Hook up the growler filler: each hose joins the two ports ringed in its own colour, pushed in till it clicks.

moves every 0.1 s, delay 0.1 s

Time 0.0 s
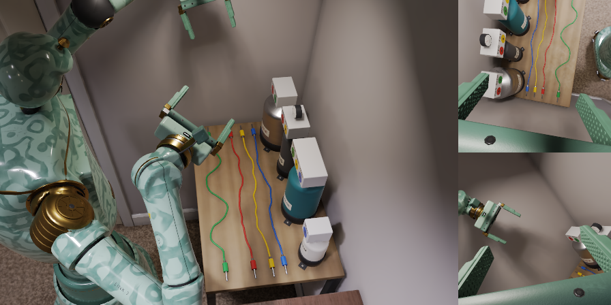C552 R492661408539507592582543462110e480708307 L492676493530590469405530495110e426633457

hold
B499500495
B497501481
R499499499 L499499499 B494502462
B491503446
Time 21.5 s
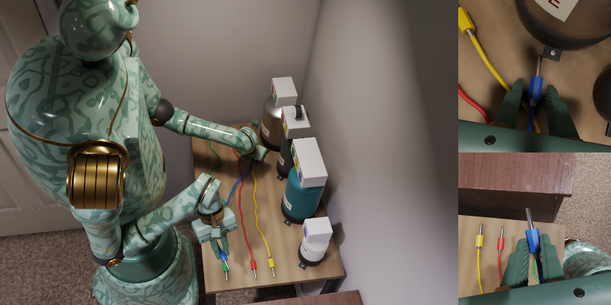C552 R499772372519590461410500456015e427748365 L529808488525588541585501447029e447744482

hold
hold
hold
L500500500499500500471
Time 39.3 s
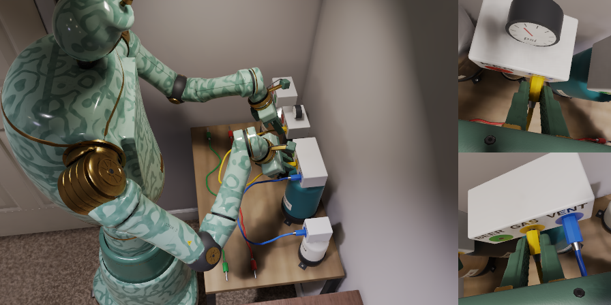C552 R548746431561575525514521403015e489729355 L544748467549587496513488402015e463735499

R520501503
hold
R513501502 L513501502
R509501501501500498500 L508501502499501498500
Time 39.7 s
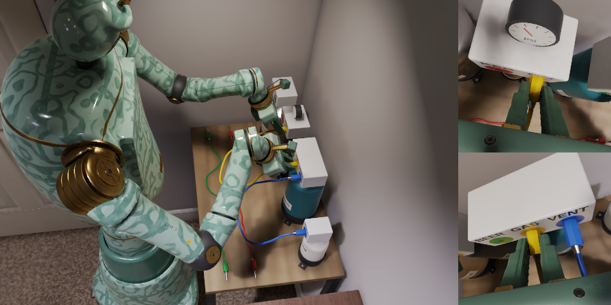C552 R549746431561575524514520403015e490728355 L544748467549587496513488402015e463735499

R503500501501500499500 L503500501499501499500e495504499
R498500500 L498500500
R497500500500501500500 L497500500
L498500500500500500500
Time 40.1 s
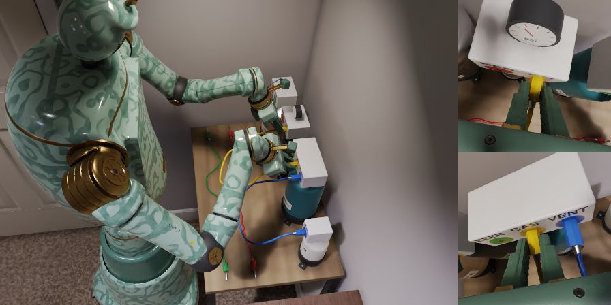C552 R549746431561575525514521403015e489729354 L544748467549587495513487402015e462736498

hold
hold
R498500500500500500514 L498500500500500500514
hold
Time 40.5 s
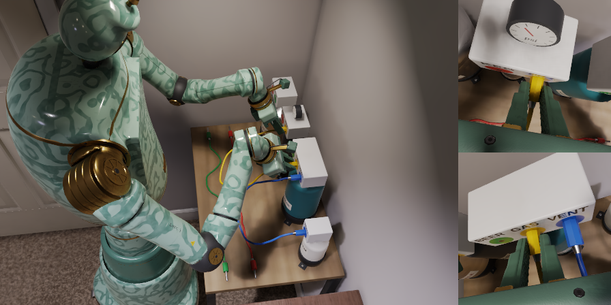C552 R549746431561575525514521403015e489729354 L544748467549587495513487402015e462736499

L498499500
hold
R499499499 L499498500
R494492497 L494491500
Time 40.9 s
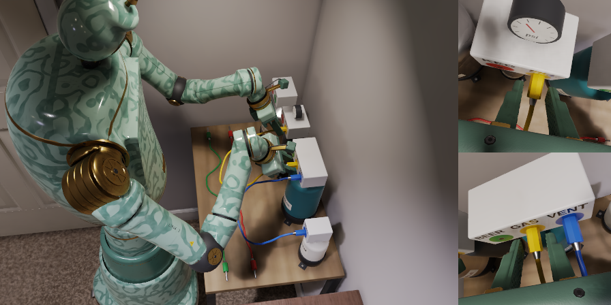C552 R548746431561575525514521403029e488729354 L543748467549587495513487402029e461736499

R488484493500502500500 L488484502500499500500
R483482485501507501500 L486484507500493499500
R481485475502513504500 L486490513499487498500
R485494463502517505500 L487500521500482498500
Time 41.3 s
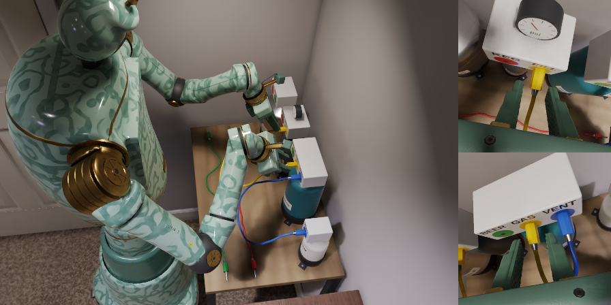C552 R544741428562575523510521403029e487730354 L540743468550586497516487402029e460737498

R491503455501519504500e479513491 L488508527500480498500
R495510451501519504500e477513486 L488514529500480499500
R496515451501520504500e477511484 L486518528500480500500
R496519453500520504500 L485521527501480501500
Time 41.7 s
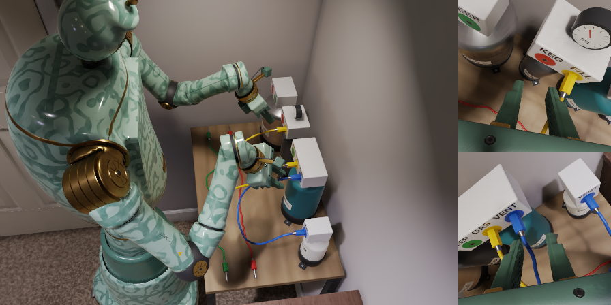C552 R540741411561578510485524404029e479735350 L535745478552585510541485410029e453740498

R496522456500520504500 L484523524501480502500
R496525459499519504500 L484525521501480503500
R495529461499519504500 L483525519501480503500
R494534463498520505500 L483526518501480503500
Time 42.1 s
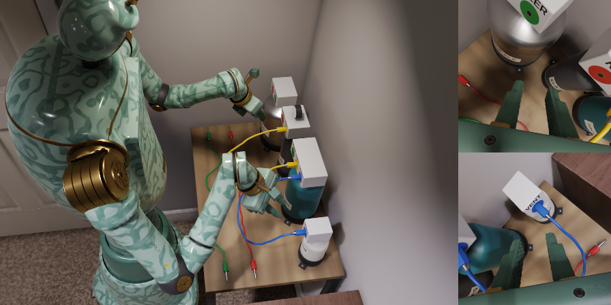C552 R538750393557582494458523412029e471738343 L528755488545586524565487425029e446743498

R493537466498520505500 L483527517501480503500
R493541470498519505500 L483528516500480503500
R492543474498519505500 L483527516500481503500
R490545479498519506500 L483528516501481503500
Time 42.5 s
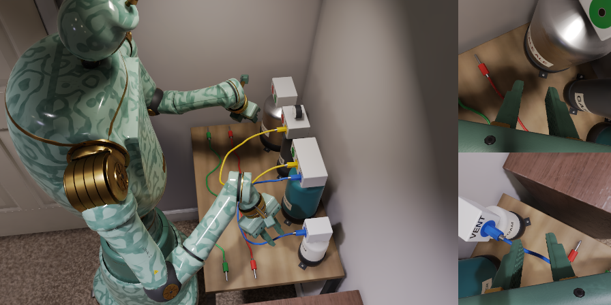C552 R536765379547585477434517427029e464740340 L521766496532587536584491447029e440746495

R488545485498519506500 L483529517501480503500
R486543493499519506500 L484529517501480503500
R485540502499519505500 L484529516501480503500
R484534513498519504500 L484529515501481502500
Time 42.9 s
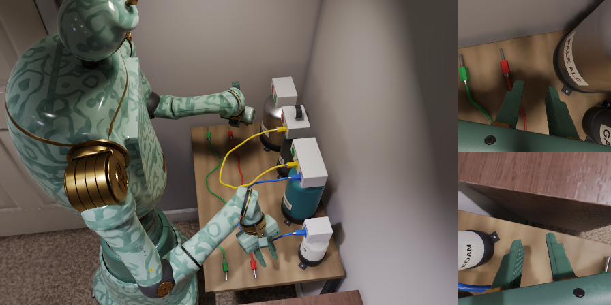C552 R531784372531588464415509448029e460743345 L514778503517588544596495473029e436747492

R483528521498519504500 L484529514500481502500
R484519526499518504500 L486528512500482502500
R486512525499515503500 L489525508500484502500
R490505520499512502500 L493520505501487502500
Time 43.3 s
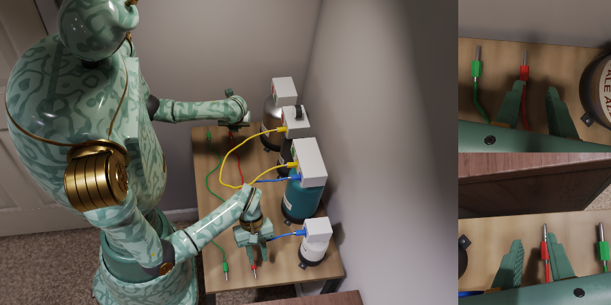C552 R524796379515588455404502473029e459746360 L508790508502588547600498500029e435747489

R494501513499509501500 L495514502501491501500
R497500506 L497507500500495501500
L499502500
hold
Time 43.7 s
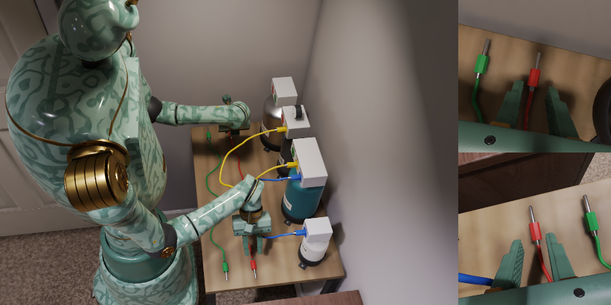C552 R521798385507588452401500486029e459745370 L505797510493588547599500514029e437747488

hold
R501510497 L500511505500501499500
R502521493 L499523509
R502525491 L498526511
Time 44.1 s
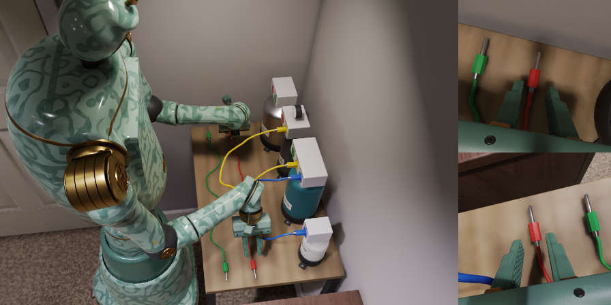C552 R521800384507588452401500486029e459745369 L505800511493588547599500514029e437747489

R501522492 L499522508
R501516494 L499516506
R500510496 L499510504
hold
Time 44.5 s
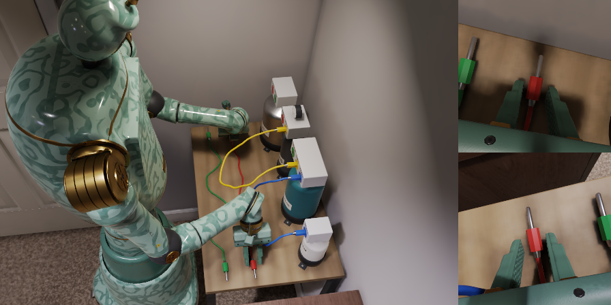C552 R522809381507588452401500486029e462745366 L505808514493588548599500514029e438746493

L500501500
R500500500
hold
R500500500500500501471 L500499500500500500471
hold
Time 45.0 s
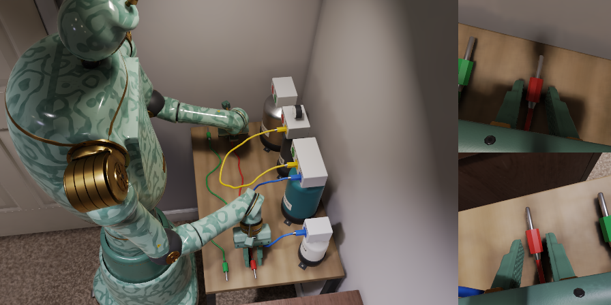C552 R522809381507588452401500486029e462745365 L505809515494588547599500513029e438746494

hold
hold
R500498500
R500492500 L500492500
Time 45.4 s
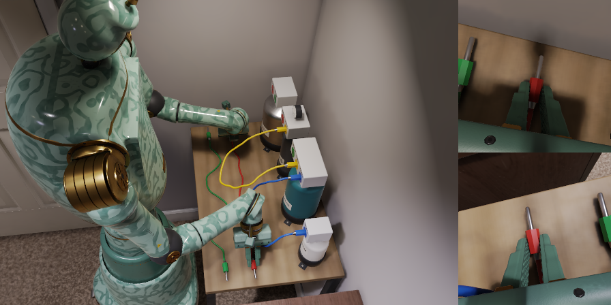C552 R522809381506588452401499486015e462745365 L505809515494588547599500513015e438746494

R498485499500499499500 L499484499500502500500
R491484494499495497500e486504487 L498477494497506501500
R483486488497490495500e476506474 L497475489494511501500
R471486481498487495500e465506462 L495473481491515501500
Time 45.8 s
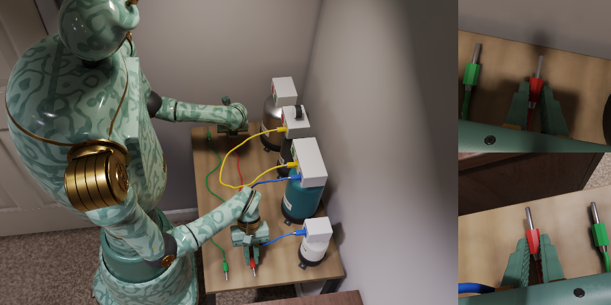C552 R520804380511587452402502481015e459746363 L505802513496589545600501508015e436747493

R463482477499485495500 L494472476490516500500
R463476479501485495500 L493472474489516498500
R469471484502486495500 L494473475488516497500
R480466493502486495500 L495473479488515497500
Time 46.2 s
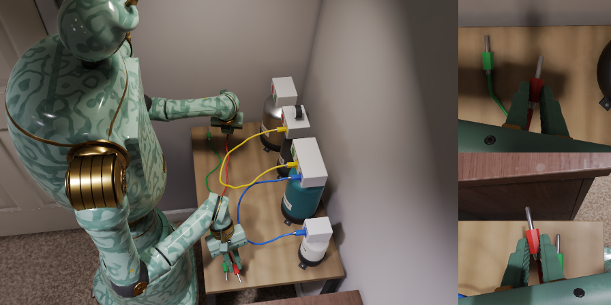C552 R506796371527586457408510461015e443746345 L502791503507595531599498485015e429748491

R491462500502487494500 L497473483488515496500
R501460508503488494500 L499473487489515495500
R508459515503488493500 L499473490489516495500
R514457522503488492500e513500502 L500473493489516495500
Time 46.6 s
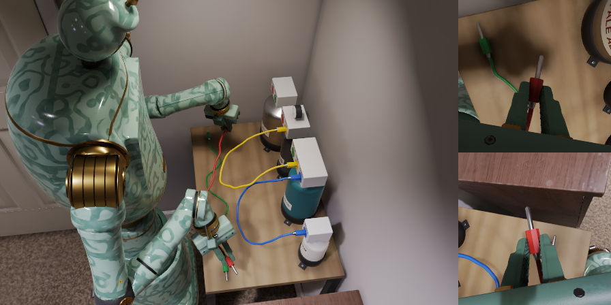C552 R503780372542585467418519446015e437743334 L501779496518598513593488465015e424748491

R519458528504489492500 L501474496490516494500
R522458533504489492500 L501475498491515493500
R523459536504489492500 L500476499492516493500
R523462540504488492500 L501478500493516493500
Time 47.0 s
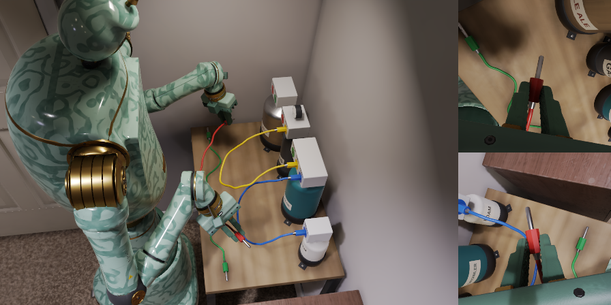C552 R511763384555581479431531434015e443744338 L501769495527596494581474447015e422748493

R523464543504488492500 L501479501494516493500
R521467546504488492500 L502481501495515492500
R519469549504488492500 L502483502496515492500e498497512
R517473551504487492500 L503486503498515491500e499498508
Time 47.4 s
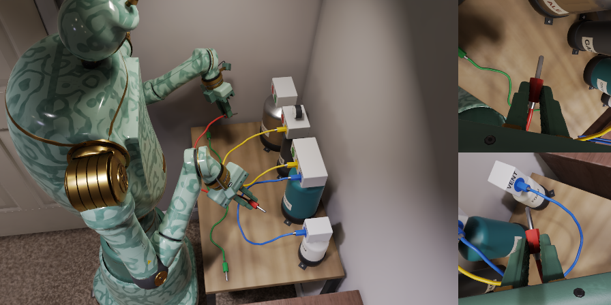C552 R520748403566575494447541426015e454746350 L502760495535592480563461433015e422747500

R515476553504486492500 L503489503500515491500e499499506
R511481556504485493500 L505492504503515491500e499500502
R508484558503484494500 L506494505505514491500
R506489559503483495500 L509497507507512490500
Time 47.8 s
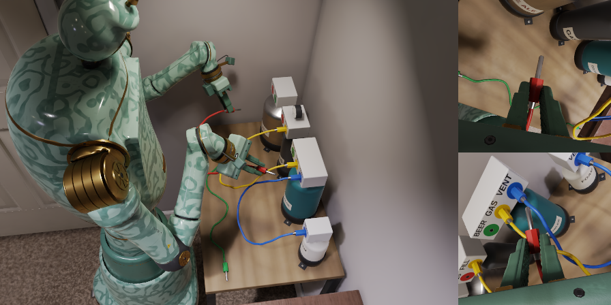C552 R526739425573567511467549419015e468743360 L504756497541587473542456421015e421746503

R504493560502483497500 L511500508509511490500
R503497559501483498500e529482520 L514503510512510491500
R503501559499482500500 L517504513515509491500
R504505556498483502500 L520504516516507493500
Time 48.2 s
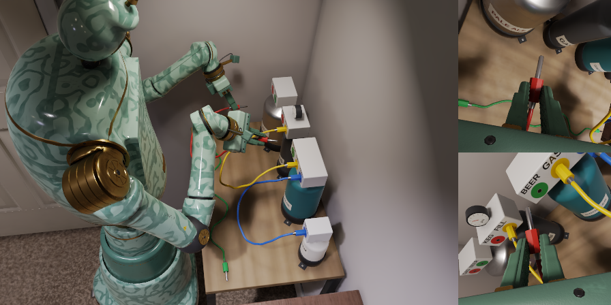C552 R528736450572563529489551415015e479736369 L509756501548585478523464409015e422747501

R505508553497483505500 L523502519518506494500e512499502
R507511547495484507500 L526499522519504496500e518498506
R509515540493485508500 L527496523519503498500e523496510
R509518528492488509500 L526492523518502502500e529494511
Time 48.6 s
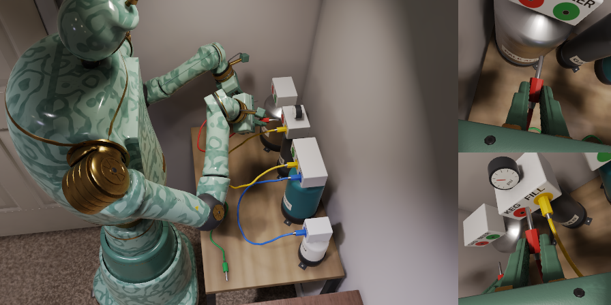C552 R530740471559570540506545411015e489727380 L519757509552585496513487402015e427746502

R506519517491491510500 L522489520515501504500
R503516507493495509500 L516489514511500504500
R500512502495497506500 L509491509507499504500
R499507500497498503500 L504494505
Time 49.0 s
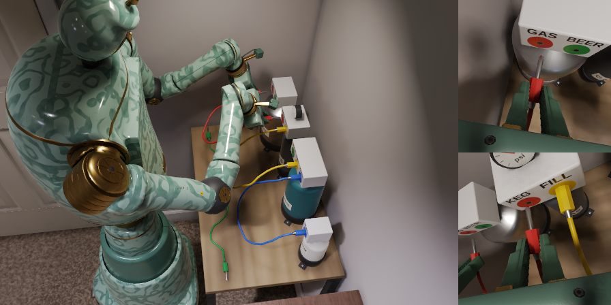C552 R532747478545581537511536407015e493721388 L527753516548587512512507401015e438743506

L501497501
R500500499
hold
hold
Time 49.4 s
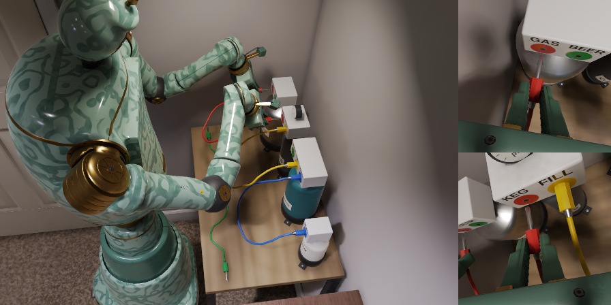C552 R532748478544582536512534407015e493720389 L528752517547587513512509401015e441743506

hold
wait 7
R501499499 L501499500
R502499499501501501500 L503500501500501501500
R504499500 L505500501
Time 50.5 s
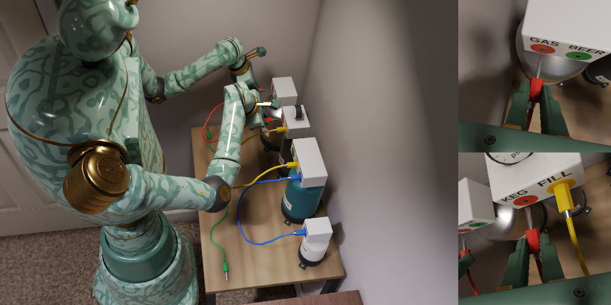C552 R532748477544582536512535407015e493720389 L528752517547587513512508401015e441743506

R506500501 L506500501
R509499501 L508499501
R511499501 L510499501
R513499501500500499500 L513499501500500499500
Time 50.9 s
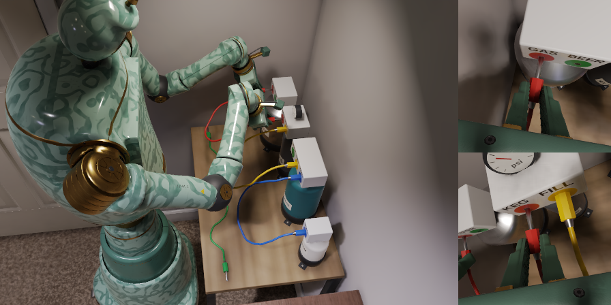C552 R535748478543583537511535407015e494719389 L531753518546588513512509401015e444742507

R514500501 L514499501
R514500501500500498500 L514499501500500498500
R516500501 L516500502
R516500501 L516500502
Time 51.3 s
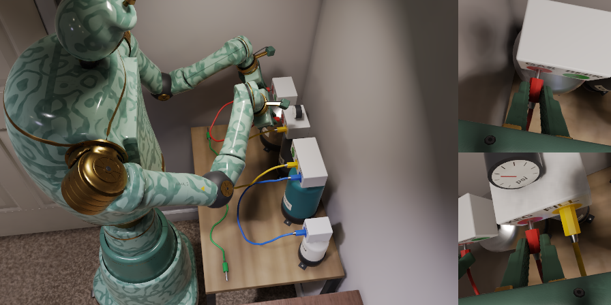C552 R539748478543582537512535407015e495717390 L535753518546588513512509401015e448740508

R519500502 L518500502500500497500e506498500
R520501502500501497500 L519501502
R519501502 L518501502
R517501502501501497500 L516501502500500497500
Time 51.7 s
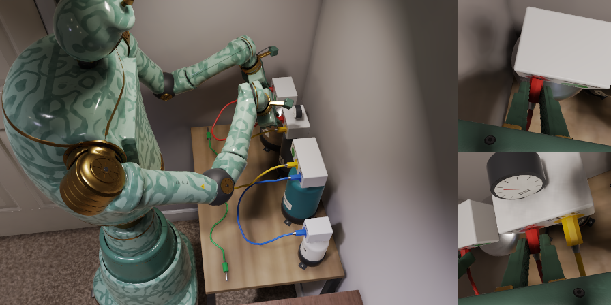C552 R542748479543583536512535407015e496715391 L538753519546588513512509401015e450739507

R517501502 L516501502
hold
hold
R513501501 L512501501500501497500
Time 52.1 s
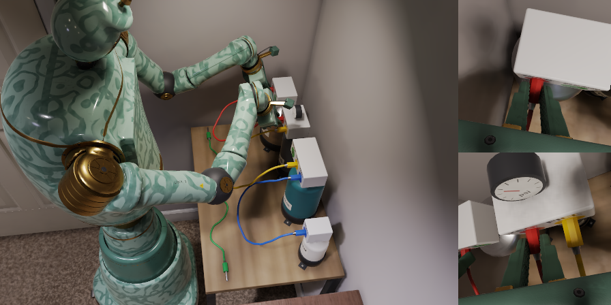C552 R542748479543583537512535407015e496714391 L538753519546588514512509401015e451739508

R509500500501501498500 L507500501
R503500500500501499500 L502500500500501498500
R498499499 L497499500500501499500
R498499499 L496499499500501500500
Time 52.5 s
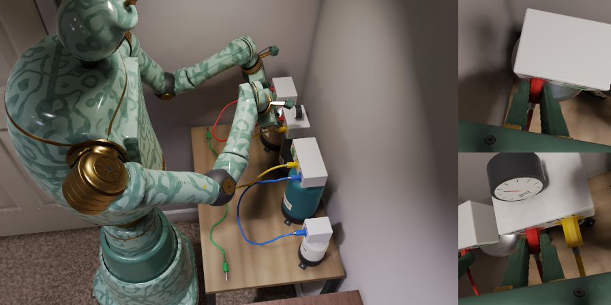C552 R542748479543583537512535407015e496716390 L538753519546588513512509401015e450740508

L497499499
R498499498500501500500
hold
hold
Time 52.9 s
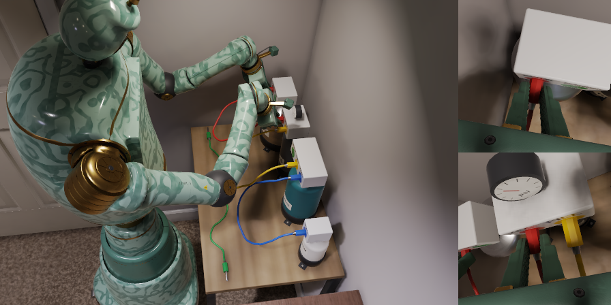C552 R542748479544582537512535407015e496716390 L538753519547588513512509401015e449740508

R498499498500500500514 L497499499500501500514
hold
R497499499
hold
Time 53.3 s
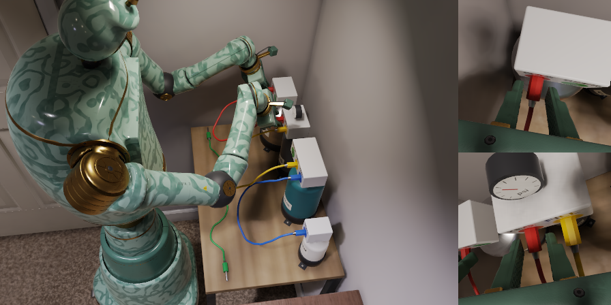C552 R541748478544582537512535407029e496716390 L537752518547587513512509401029e448740508

R499499500 L499499500
R495492496 L494492499
R490485492500501500500 L489484497500499500500e501502490
R487483489502504498500 L485481495501493499500e501505483
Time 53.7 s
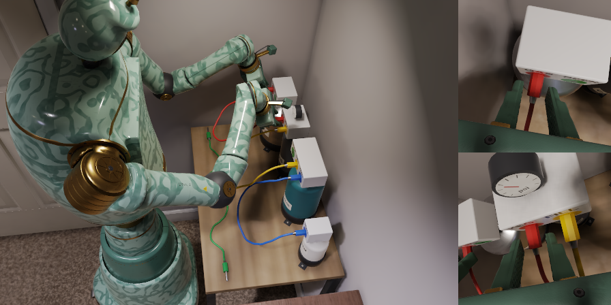C552 R540746477543582537512535407029e496716389 L535750518547587513512509401029e448740508

R488485486505508496500 L483484493502487499500
R489488480507510495500 L483489491503483498500
R489490475507511494500 L484492489505482496500
R488491469506511494500 L484494487506482495500
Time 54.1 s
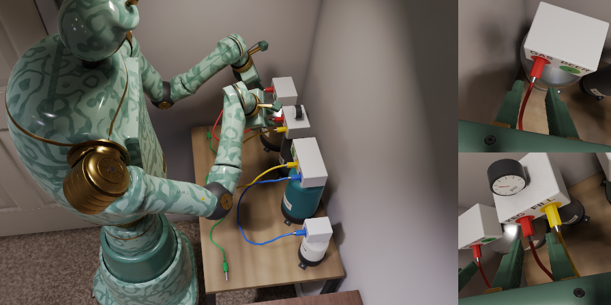C552 R535740471552577537504542409029e494721384 L529745515546586524530511405029e448742500

R488492465505511495500 L483495486507483495500
R490493462505512496500 L483496487507484494500
R491495461505512497500 L483497488508484493500
R492496460504513498500 L481498489508484492500
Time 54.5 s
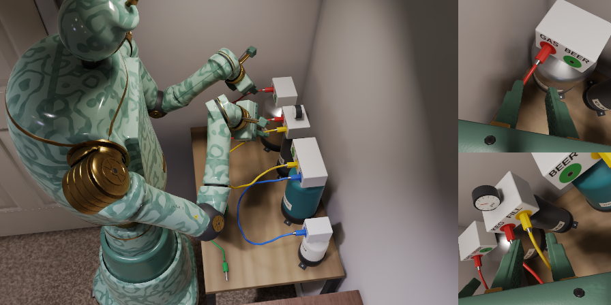C552 R531737456563570534492549413029e489729374 L522743510545578543553516416029e443745492

R493498460503513498500 L479499491507484491500
R495500460503513499500 L478500494506485490500
R495502459503513500500 L476501496505485490500
R495505459502513501500 L474503499504485489500
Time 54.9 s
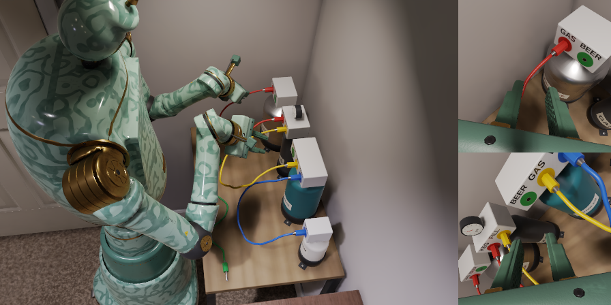C552 R528736440569567526478554419029e481735365 L513742506543567560572515432029e435747489

R494507460501513501500 L473505501503485489500
R494510460501514502500 L471509504501486488500
R493513459500514503500 L469512507500486488500
R492517458500514504500 L467515510498486488500
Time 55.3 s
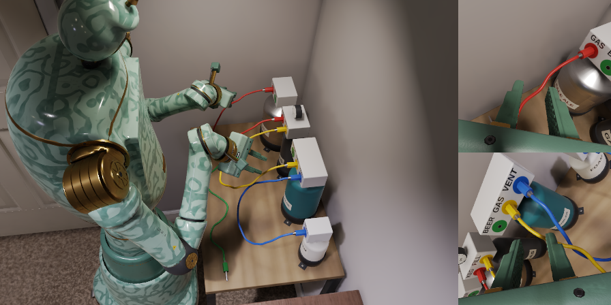C552 R526739423572568514462555426029e473740357 L502745507540558571586504449029e423748488

R490519458499515505500 L466518511496486488500
R487523457499515506500 L465523512494486488500
R484525457499515507500 L465528513492487488500
R482528457498514507500 L467531513490488489500
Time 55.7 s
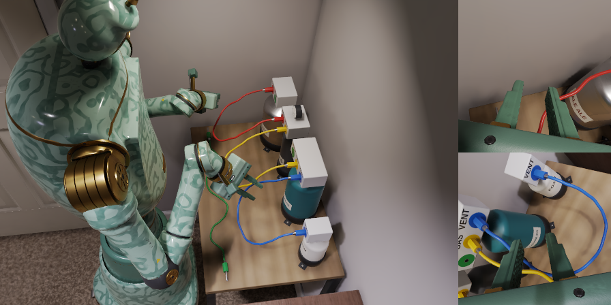C552 R521748405568573500444551435029e461744349 L488753512535556575593485467029e406747490

R480531457498514507500 L469534513488489491500
R478535459498514508500 L473538512486491493500
R476536461498515508500 L477540509484492494500e473486511
R475538465497514509500e473496482 L482540506483492497500e482489510
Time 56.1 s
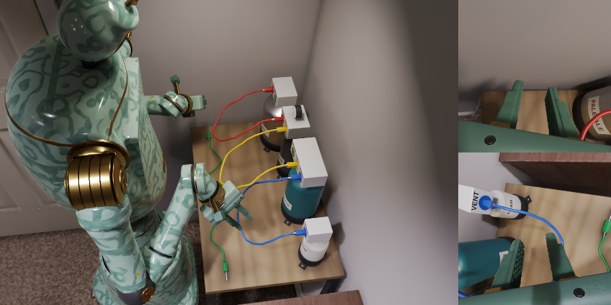C552 R512763386557581483425542449029e445744338 L475770517533566568594467487029e386739495

R476538469497513509500 L487540503482493499500e490493506
R478539474497513509500 L495538499482495502500
R479540481497512509500 L501535495482496504500
R482539491497512509500 L509530491483497508500
